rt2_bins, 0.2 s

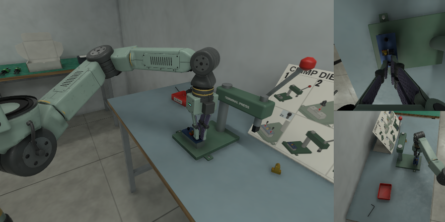R 653 -229 68, 1 0 -100, 89 -45 1, 6. Base. Camera 211 -467 416, 67 58 -47, 65 -76 -1

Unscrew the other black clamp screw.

0 128 128 128 127 129 133 247 128 128 128
